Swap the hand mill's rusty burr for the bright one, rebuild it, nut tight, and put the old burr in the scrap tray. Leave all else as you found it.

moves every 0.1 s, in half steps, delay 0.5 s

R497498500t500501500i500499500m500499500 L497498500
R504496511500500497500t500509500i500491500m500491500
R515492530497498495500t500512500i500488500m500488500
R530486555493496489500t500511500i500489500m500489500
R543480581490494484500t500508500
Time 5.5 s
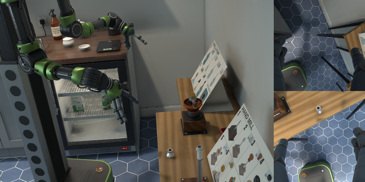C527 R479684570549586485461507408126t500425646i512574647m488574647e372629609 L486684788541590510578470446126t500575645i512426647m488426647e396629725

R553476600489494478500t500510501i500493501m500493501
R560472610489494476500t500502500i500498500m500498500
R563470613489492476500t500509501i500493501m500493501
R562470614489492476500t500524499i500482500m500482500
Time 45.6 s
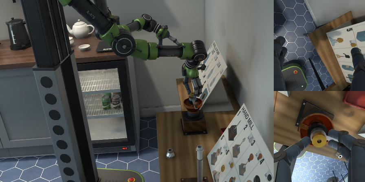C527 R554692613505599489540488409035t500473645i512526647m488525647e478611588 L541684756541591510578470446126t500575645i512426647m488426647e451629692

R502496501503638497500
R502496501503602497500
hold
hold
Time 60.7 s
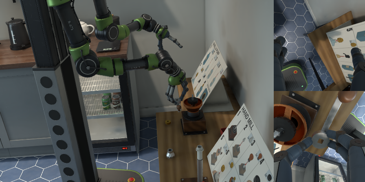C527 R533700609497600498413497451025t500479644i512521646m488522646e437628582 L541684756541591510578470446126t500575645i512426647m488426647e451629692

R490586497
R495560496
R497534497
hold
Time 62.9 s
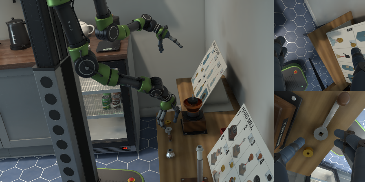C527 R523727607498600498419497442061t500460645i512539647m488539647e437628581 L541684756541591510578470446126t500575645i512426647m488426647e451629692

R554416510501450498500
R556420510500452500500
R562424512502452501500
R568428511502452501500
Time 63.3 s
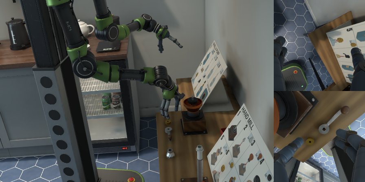C527 R527712608499600498436498423065t500458645i512541647m488540646e436628581 L541684756541591510578470446126t500575645i512426647m488426647e451629692

R572434512503452500500
R575442512503452500500
R568462511503456500500
R556482510502464501500
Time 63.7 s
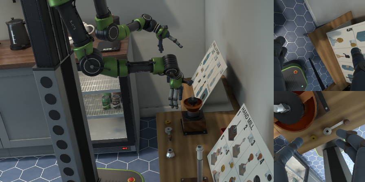C527 R536699610500600499460499409066t500458645i512541647m488540646e443627581 L541684756541591510578470446126t500575645i512426647m488426647e451629692

R536494506500476500500
hold
hold
hold
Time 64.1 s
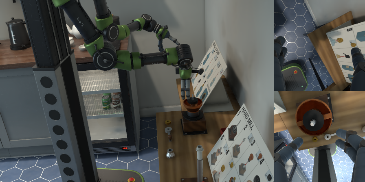C527 R546690612500600499482499402066t500458645i512541647m488540646e458622583 L541684756541591510578470446126t500575645i512426647m488426647e451629692

hold
hold
R498518499t500504500i500496500m500496500
R500538500t500505500i500495500m500495500
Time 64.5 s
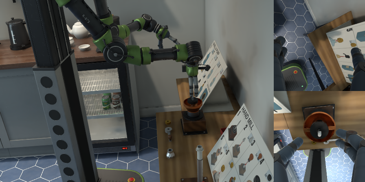C527 R554688613500600500498500400066t500458645i512541647m488540646e469617584 L541684756541591510578470446126t500575645i512426647m488426647e451629692

R497556500t500505500i500495500m500495500
R497560500t500505500i500495500m500495500
R498554499t500505500i500495500m500495500
R498542499t500505500i500495500m500495500
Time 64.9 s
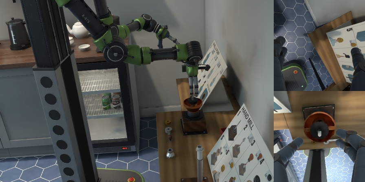C527 R554688613500600500499500400066t500458645i512541647m488540646e469617584 L541684756541591510578470446126t500575645i512426647m488426647e451629692

R497524497t500505500i500495500m500495500
Rt500505500i500495500m500495500
Rt500505500i500495500m500495500
Rt500499500i500495500m500501500
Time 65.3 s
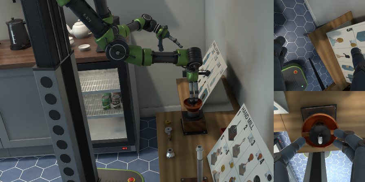C527 R554696613500600500498500400054t500464645i512535647m488535647e471615585 L541684756541591510578470446126t500575645i512426647m488426647e451629692

Rt500503499i500498499m500498499
Rt500510498i500494499m500493499
R497500500t500516495i500490497m500488497
Rt500517495i500488497m500487497
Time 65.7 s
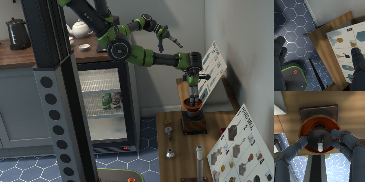C527 R554700613500600500498500400044t500469646i512530647m488530647e474614585 L541684756541591510578470446126t500575645i512426647m488426647e451629692

R497496500i500487497m500486497
R498476499t500515496
R497450497
R497426497500502500500
R495418493500506500500
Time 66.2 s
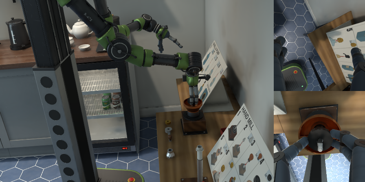C527 R554700613500600500498500400041t500471645i512529646m488530646e473614585 L541684756541591510578470446126t500575645i512426647m488426647e451629692

R488434477500516500500
R480458458500526500500
R471490438500538500500
R467514427500546500500
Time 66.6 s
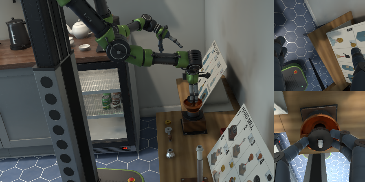C527 R554696613500600500498500400041t500471644i512529646m488530646e472615585 L541684756541591510578470446126t500575645i512426647m488426647e451629692

R465534423500550500500
R466548424500550500500
R468556431500550500500
R470564435500550500500
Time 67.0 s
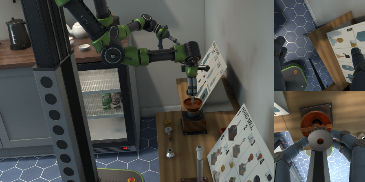C527 R553687610500600500489500401041t500471644i512529646m488530646e466618583 L541684756541591510578470446126t500575645i512426647m488426647e451629692

R472570442500550500500
R474574446498552499500
R478578451498552499500
R478582457498550499500
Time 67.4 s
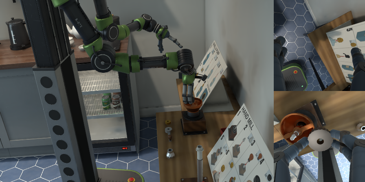C527 R548692598500600500463500407041t500471644i512529646m488530646e457623579 L541684755541591510578470446126t500575645i512426647m488426647e451629692

R482586462498550499500
R485588467500550497500
R487590474500552497500
R489590481498550499500
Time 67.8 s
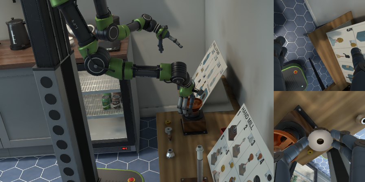C527 R544702590499600500442500419041t500471644i512529646m488530646e450625577 L541684756541591510578470446126t500575645i512426647m488426647e451629692

R493590487500548500500
R493588492500542500500
R497572495500530500500
R497556497498518499500
